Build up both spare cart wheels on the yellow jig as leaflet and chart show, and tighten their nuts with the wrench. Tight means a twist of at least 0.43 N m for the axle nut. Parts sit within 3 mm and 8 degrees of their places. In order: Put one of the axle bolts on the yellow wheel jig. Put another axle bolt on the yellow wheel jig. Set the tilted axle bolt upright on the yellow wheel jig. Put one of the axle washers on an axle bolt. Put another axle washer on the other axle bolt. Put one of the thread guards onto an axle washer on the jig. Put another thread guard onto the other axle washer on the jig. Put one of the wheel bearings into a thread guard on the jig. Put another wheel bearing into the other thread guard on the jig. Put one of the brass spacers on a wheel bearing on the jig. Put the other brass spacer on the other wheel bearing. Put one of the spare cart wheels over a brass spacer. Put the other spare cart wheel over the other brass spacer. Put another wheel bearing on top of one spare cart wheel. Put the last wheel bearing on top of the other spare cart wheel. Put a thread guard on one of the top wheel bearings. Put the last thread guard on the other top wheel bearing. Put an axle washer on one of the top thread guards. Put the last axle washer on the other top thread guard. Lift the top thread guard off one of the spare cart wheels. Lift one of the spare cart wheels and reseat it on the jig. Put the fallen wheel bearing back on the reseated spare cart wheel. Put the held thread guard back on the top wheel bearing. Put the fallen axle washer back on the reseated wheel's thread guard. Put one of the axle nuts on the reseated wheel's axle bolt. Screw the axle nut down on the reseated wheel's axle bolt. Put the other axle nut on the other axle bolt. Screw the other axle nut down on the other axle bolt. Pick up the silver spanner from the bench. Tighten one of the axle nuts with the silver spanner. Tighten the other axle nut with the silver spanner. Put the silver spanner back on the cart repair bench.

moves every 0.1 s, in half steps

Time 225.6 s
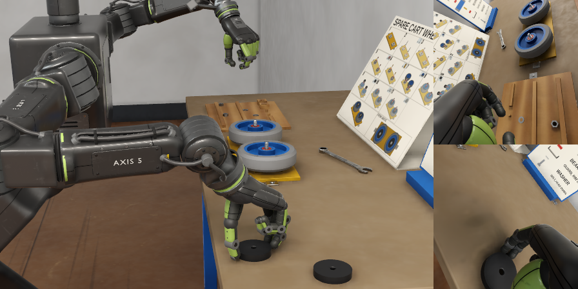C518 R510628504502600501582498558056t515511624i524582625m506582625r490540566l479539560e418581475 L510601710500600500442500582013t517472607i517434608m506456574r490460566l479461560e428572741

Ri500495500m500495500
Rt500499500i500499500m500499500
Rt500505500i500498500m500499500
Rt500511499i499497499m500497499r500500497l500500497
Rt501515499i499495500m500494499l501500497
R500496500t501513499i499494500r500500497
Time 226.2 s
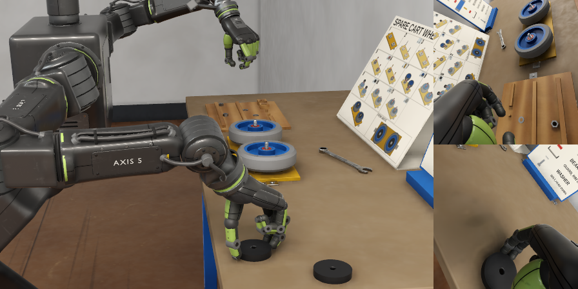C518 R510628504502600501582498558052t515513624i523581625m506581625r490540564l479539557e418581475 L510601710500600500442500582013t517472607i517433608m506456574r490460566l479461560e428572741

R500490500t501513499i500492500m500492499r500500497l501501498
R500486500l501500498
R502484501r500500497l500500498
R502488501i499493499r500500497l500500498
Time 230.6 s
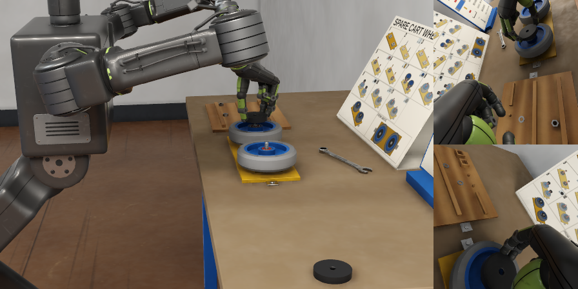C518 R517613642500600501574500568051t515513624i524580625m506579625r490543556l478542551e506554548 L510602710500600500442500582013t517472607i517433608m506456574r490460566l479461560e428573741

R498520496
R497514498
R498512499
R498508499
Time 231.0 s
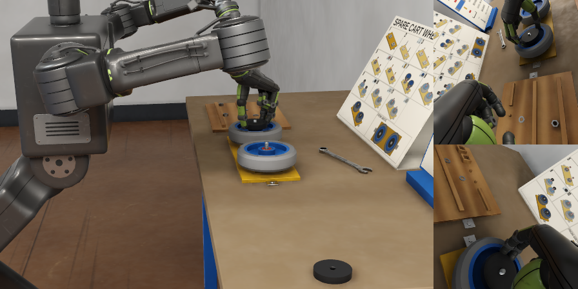C518 R518616642500600501574500568051t515513624i524580625m506579625r490543556l478542551e506556549 L510602710500600500442500582013t517472607i517433608m506456574r490460566l479461560e428573741

hold
hold
Rt500514498
hold
hold
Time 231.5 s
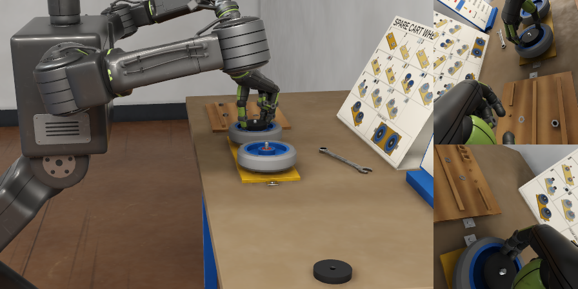C518 R518617642500600501574500568051t515513624i524580625m506580625r490543556l478542551e506557549 L510602710500600500442500582013t517472607i517434608m506456574r490460566l479461560e428573741

R497496498
R496496495
hold
hold
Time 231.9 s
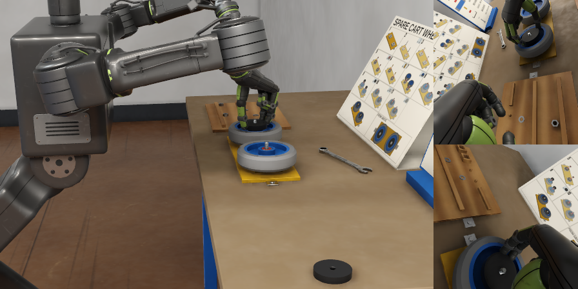C518 R517616642500600501574500568051t515513624i524580625m506580626r490543556l478542551e506557548 L510602710500600500442500582013t517472607i517433608m506456574r490460566l479461560e428573741

hold
Rt500507500i500497500m500497500
Rt500499500i500499500m500499500
Rt500498500i500502500m500502500
Rt500496500i500504500m500504500
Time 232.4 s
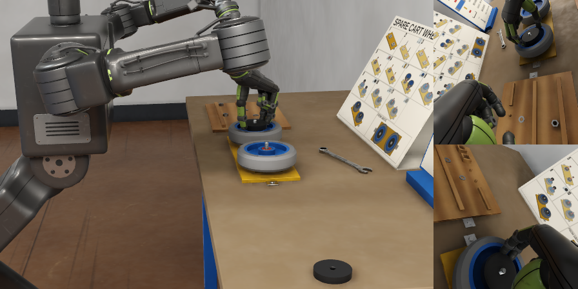C518 R517616642500600501574500568055t514511624i524582626m506581626r490543556l478542551e506557548 L510602710500600500442500582013t517472607i517433608m506456574r490460566l479461560e428573741

Rt500495500i500506500m500507500r500499502l500499501
Rm500505500r501496503l501498505
Rt501496500i500502500r500499505l500499504
R498498499r500499504l501498504
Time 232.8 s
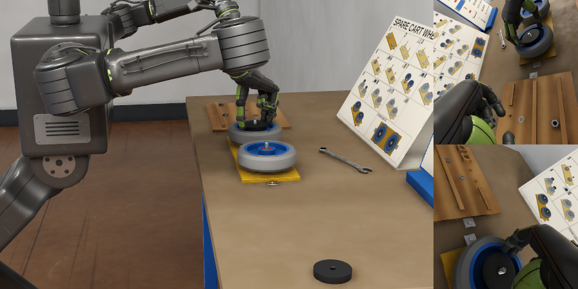C518 R517616642500600501574500568065t515507624i524586626m507587626r490540559l478540554e506557548 L510602710500600500442500582013t517472607i517433608m506456574r490460566l479461560e428573741

R498480499t501500500r500501505l501499504
R498452496t500501500m500499500l501499504
R502436477500502500500r500501503e488462479
R505438446500504500500r500500502e484464448
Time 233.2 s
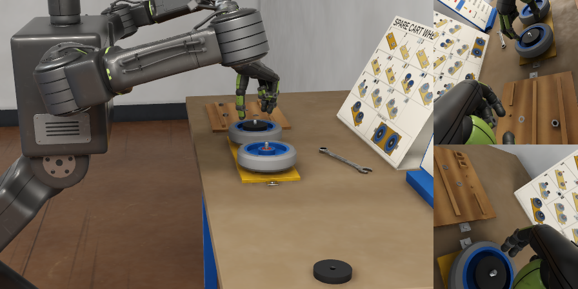C518 R517608640500600501574500567064t515507624i524586626m507586626r490541564l479539559e505552546 L510602710500600500442500582013t517472607i517434608m506456574r490460566l479461560e428572741

R510454417500506500500e481478423
R510480400500506500500r500499501e479496409
R514494392500506500500e472506404
R514500392500508500500e467512405
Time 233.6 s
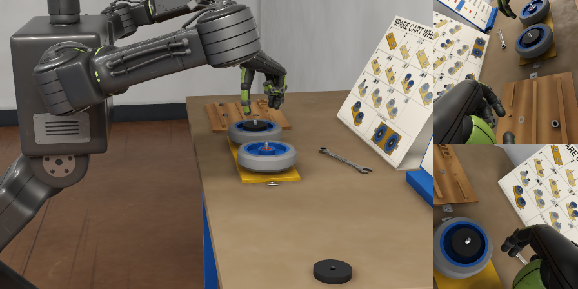C518 R520603620500600501577499564064t515507624i524586626m507586626r490540566l479539559e500550526 L510601710500600500442500582013t517472607i517433608m506456574r490460566l479461560e428572741

R512500394500508500500e460514407
R512498394500508500500
R512498394499508502500
R512498391499508502500
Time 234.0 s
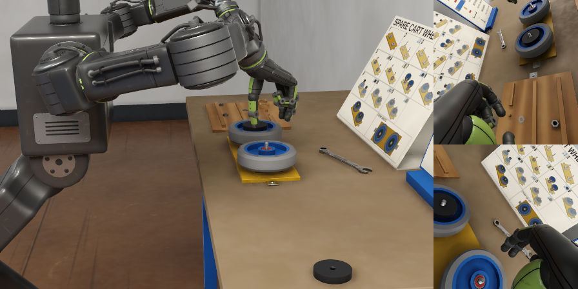C518 R523603597500600502581499559064t515507624i524586626m507586626r490540566l479539559e489554506 L510602710500600500442500582013t517472607i517433608m506456574r490460566l479461560e427572741

R514498392498508499500
R512498394498508499500e432520431
R512500394500506500500e429520439
R512498394500506500500
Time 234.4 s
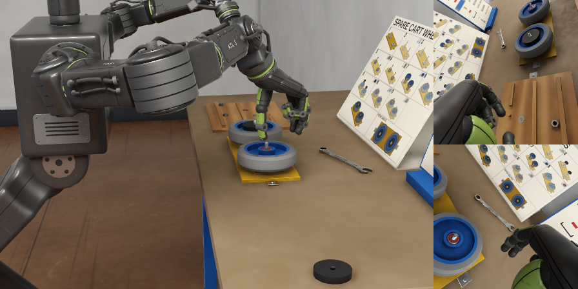C518 R527603574501600502584499554064t515507624i524586626m507586626r490540566l479539559e474559490 L510602710500600500442500582013t517472607i517433608m506456574r490460566l479461560e428572741

R512498391500508500500
R512500391499508502500
R514498392497508500500
R514498395498508499500
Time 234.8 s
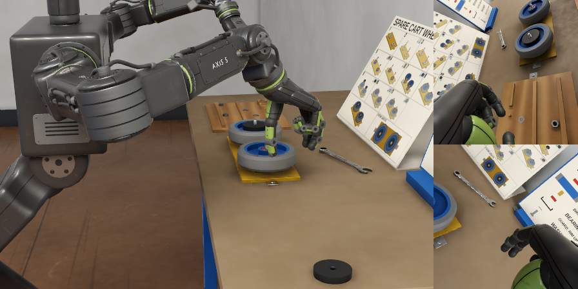C518 R530603550501600501587499549064t515507624i524586626m507586626r490540566l479539559e459566480 L510601710500600500442500582013t517472607i517434608m506456574r490460566l479461560e428572741

R512500394500508500500
R512500394500508500500
R514498395500508500500
R512498394499508502500
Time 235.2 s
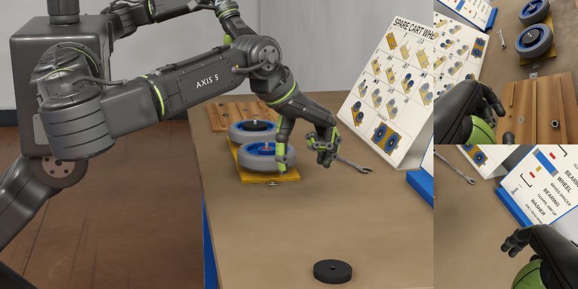C518 R533603527501600502590498544064t515507624i524586626m507586626r490540566l479539559e448570476 L510601710500600500442500582013t517472607i517433608m506456574r490460566l479461560e428572741

R512498394497508500500
R514498395498508499500
R514502395500508500500
R511508396500508500500
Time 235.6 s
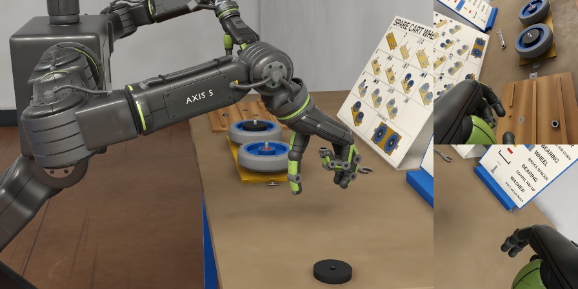C518 R536603504501600502592498539064t515507624i524586626m507586626r490540566l479539559e443572475 L510601710500600500442500582013t517472607i517433608m506456574r490460566l479461560e428572741

R511526406498506499500
R509552422498506499500
R507568445
R503564472
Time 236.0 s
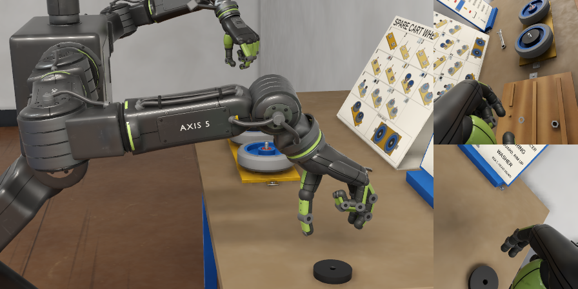C518 R539613487501600502594498535064t515507624i524586626m507586626r490540566l479539559e442573475 L510601710500600500442500582013t517472607i517433608m506456574r490460566l479461560e428572741

R502546491
R498518499500502500500
R499502502
hold
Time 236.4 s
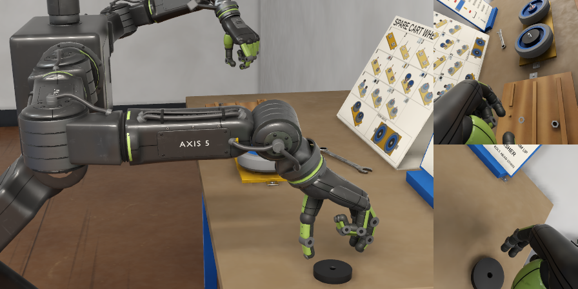C518 R539619485501600502594498534064t515507624i524586626m507586626r490540566l479539559e442573475 L510601710500600500442500582013t517472607i517433608m506456574r490460566l479461560e428572741

R499498502
hold
hold
R500498503
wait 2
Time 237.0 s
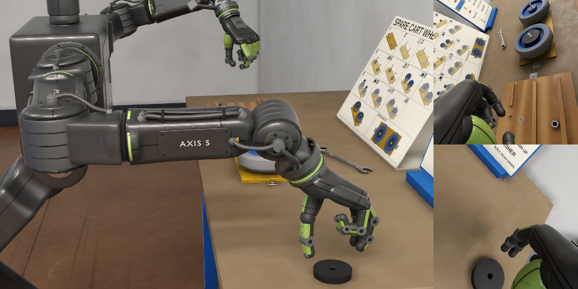C518 R539619486501600501594498534064t515507624i524586626m507586626r490540566l479539559e442573475 L510601710500600500442500582013t517472607i517434608m506456574r490460566l479461560e428572741

R499498502
hold
R497500500t500497500i500503500m500503500
R497512500
R499526502t500498500
R502532501
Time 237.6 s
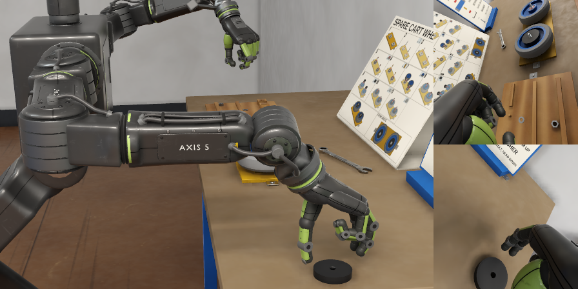C518 R539622486501600501594498534069t515504624i524589626m507589626r490540566l479539559e442574475 L510601710500600500442500582013t517472607i517433608m506456574r490460566l479461560e428572741

R502528501
R500522500
R497514500
R497506500
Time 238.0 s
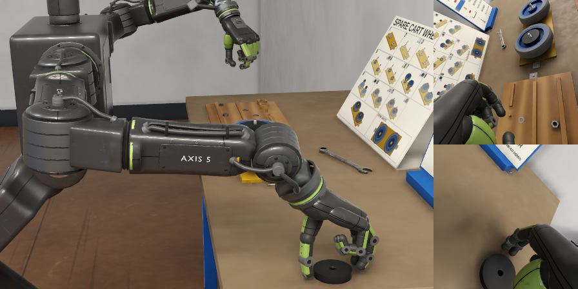C518 R540628486501600501594498534069t515504624i524589626m507589626r490540566l479539559e442574475 L510601710500600500442500582013t517472607i517433608m506456574r490460566l479461560e428572741

hold
R500498500
hold
Rt500505500i500496500m500495500
hold
